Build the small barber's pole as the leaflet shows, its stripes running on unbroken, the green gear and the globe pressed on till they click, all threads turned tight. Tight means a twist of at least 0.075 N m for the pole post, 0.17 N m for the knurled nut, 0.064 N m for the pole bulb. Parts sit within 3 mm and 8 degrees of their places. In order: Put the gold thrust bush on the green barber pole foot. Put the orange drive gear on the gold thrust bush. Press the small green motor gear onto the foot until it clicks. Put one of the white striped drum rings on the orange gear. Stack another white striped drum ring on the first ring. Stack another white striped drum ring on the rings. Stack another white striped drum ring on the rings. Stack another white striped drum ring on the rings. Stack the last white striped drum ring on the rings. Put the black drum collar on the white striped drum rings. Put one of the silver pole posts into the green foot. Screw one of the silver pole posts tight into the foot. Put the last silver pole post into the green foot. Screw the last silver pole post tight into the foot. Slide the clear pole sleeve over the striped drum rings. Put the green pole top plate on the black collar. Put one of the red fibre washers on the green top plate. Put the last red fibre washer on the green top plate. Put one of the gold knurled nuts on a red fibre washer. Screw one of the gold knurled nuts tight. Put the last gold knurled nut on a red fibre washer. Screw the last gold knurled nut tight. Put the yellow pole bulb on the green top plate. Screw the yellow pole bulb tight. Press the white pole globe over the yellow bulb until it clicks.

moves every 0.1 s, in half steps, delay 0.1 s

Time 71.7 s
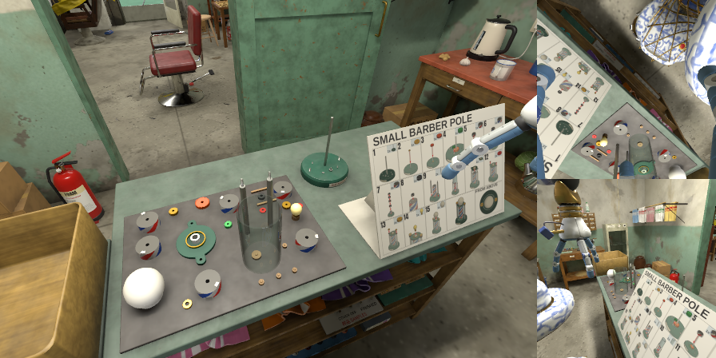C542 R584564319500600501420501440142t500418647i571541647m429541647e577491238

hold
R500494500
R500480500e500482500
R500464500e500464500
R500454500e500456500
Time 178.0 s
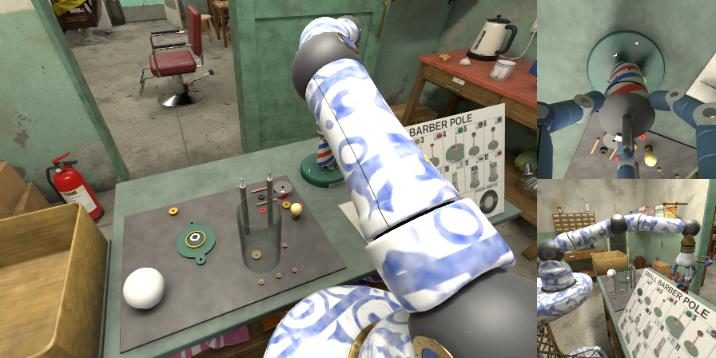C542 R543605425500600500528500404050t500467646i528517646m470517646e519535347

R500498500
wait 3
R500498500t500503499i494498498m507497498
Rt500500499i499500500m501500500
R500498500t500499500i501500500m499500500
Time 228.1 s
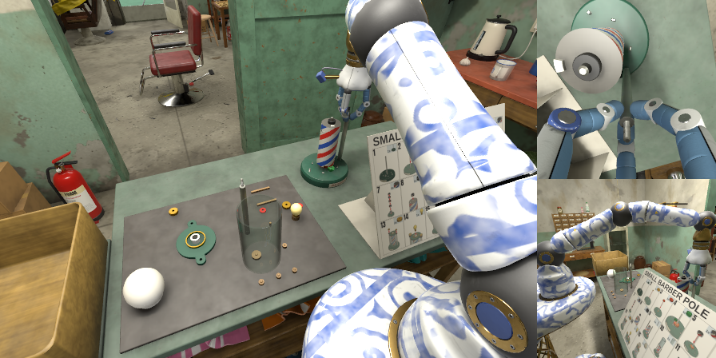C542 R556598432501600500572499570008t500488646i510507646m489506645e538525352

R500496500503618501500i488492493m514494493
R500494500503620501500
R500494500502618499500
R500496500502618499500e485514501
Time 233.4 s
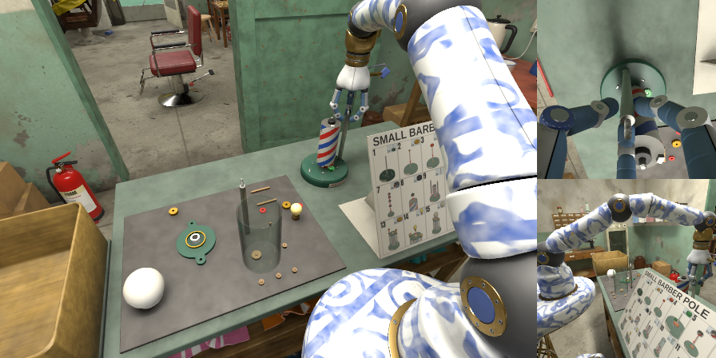C542 R556597432502600500470500405019t500483646i515509646m484509647e554520352

Rt500502500i498499500m503499500
R500500500500506500500t500504500i496497500m505498500
R500500500500514500500m505497500
R499498498500530500500t500504501i496497500m504497500e488500499
R499498498502550499500t500501500i498499499m502498499
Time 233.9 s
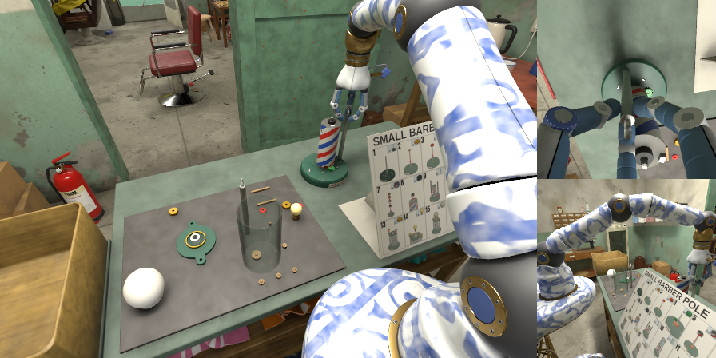C542 R556597432501600500463500407012t500486646i513508647m488507647e553520352

R500500500502578499500t500504497i494497496m505497496
R502500499503600501500t500507495i489495493m509495493
R502500499503608501500t500510494i486493492m512493492
R500498500502612499500t500510495
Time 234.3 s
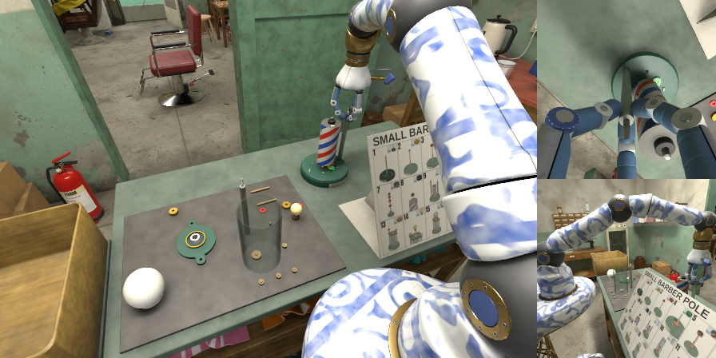C542 R556598432501600500416501446009t500487645i512506646m490506645e550520352

R499496498500612500500
R501496497503610501500
R501496497503610501500
R499496498502610499500e480508501
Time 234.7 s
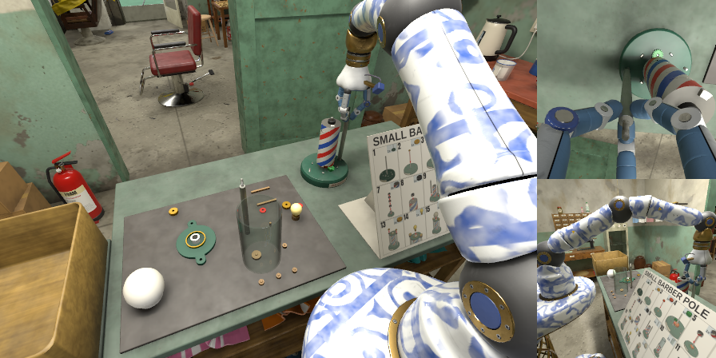C542 R556598432501600501403501526008t500487645i511506645m490505645e547520352

R499496498500610500500
R499496498503610501500
R499496498503610501500
R499496498502610499500
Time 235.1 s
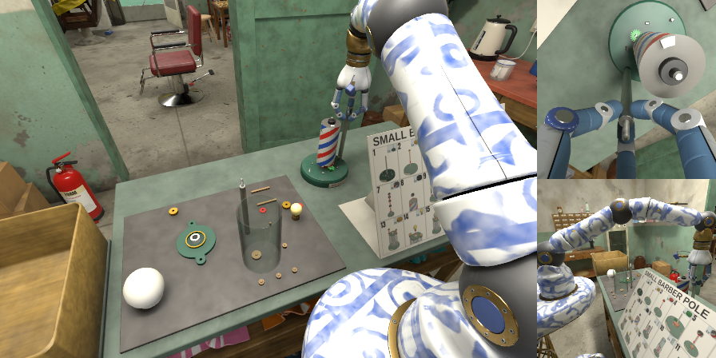C542 R556598432501600501453500588008t500487645i511507645m490505645e543522352

R499496498502612499500
R497496499503612501500e479508500
R497496499503612501500
R497496499503612501500
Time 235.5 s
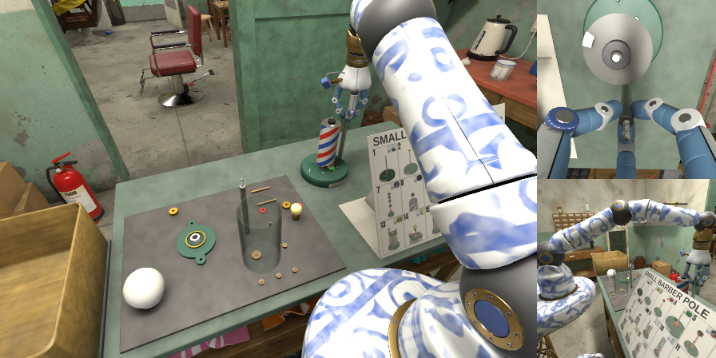C542 R556598432501600501534499594008t500487645i510507646m490506645e540524352

R497496499503610501500
R497496499503610501500
R498496501502610499500i489491493m512493493
R498494501502610499500
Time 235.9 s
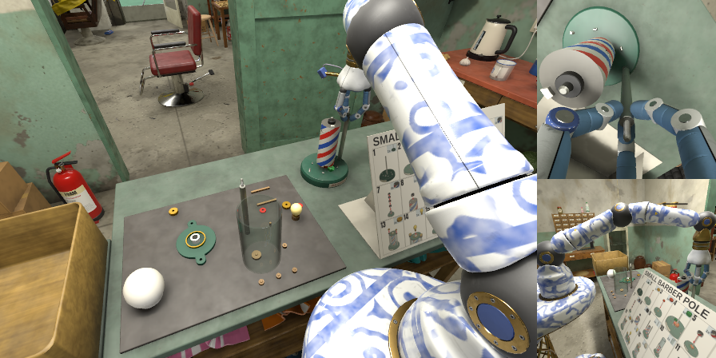C542 R556598432501600501592499539008t500488645i511507646m490506645e537526352

R498494501503612501500e486514503
R498494501503610501500
R498496501503610501500
R498494501503612501500
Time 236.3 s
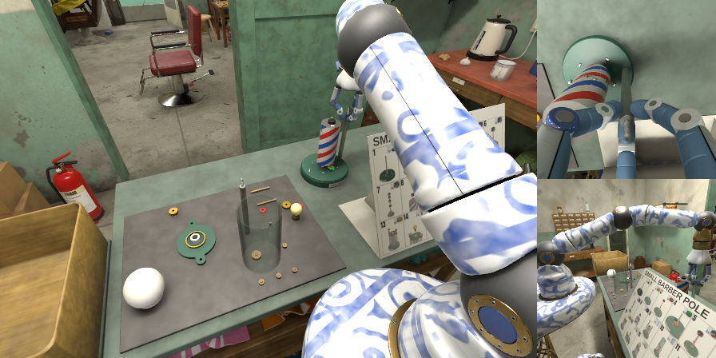C542 R556598432501600500591499458009t500488645i511507646m490506646e535529353

R498494501503612501500
R501496502502610499500
R501496502502612499500
R501494502502604499500e492514502
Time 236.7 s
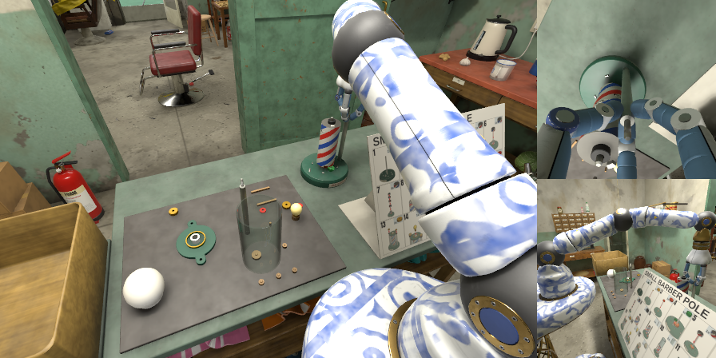C542 R556598432502600500530500405009t500488645i511507646m490506646e534531353

R500494500503564501500
hold
R500494500500504500500i487492492m511492493
hold
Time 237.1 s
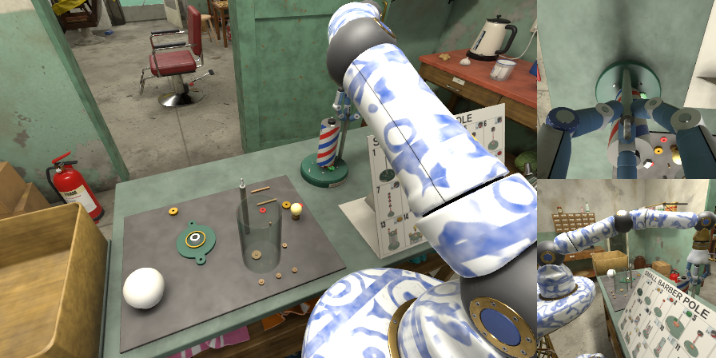C542 R556598432501600500491500400008t500488645i512506646m490506646e532532353

hold
R500496500500496500500t500507496i490494494m508494495
R500496500500492500500t500502499i497498498m503498498
R500494500500490500500t500499500i501500500m500501500
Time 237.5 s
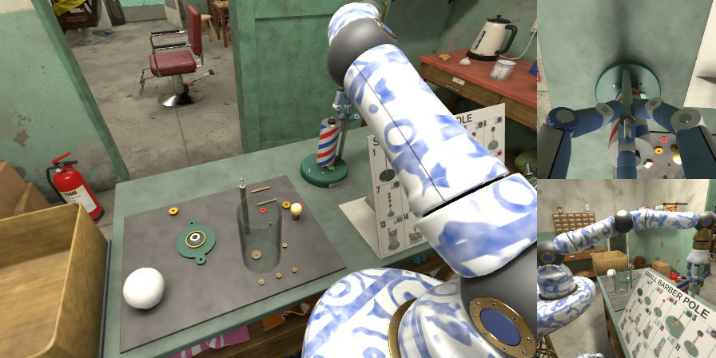C542 R556598432502600500493500400009t500488645i511507646m490506646e533532354

R500496500500480500500t500499500i501500500m499501500
R500498500500444500500t500498500i501500500m498501500
R500500500498406501500t500498500i501500500
R500500500497390499500
